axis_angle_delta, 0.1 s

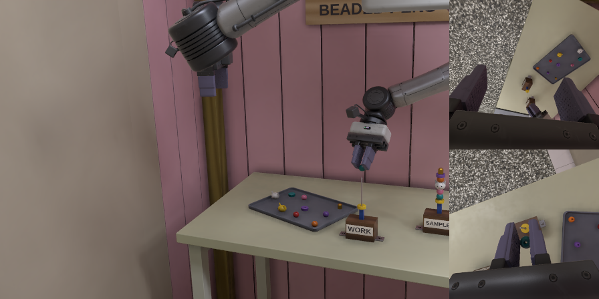R 98 -94 201, 23 61 -76, 94 -35 0, 16. L 449 8 421, 0 0 -100, 0 -100 0, 94. Base. Camera 23 1317 665, 29 -92 -28, -96 -28 -6

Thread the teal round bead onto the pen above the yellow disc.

right position: 0.0 0.5 -0.1; gripper: 1.2
left position: 0.0 0.0 0.0
base: 0.0 0.0 0.0
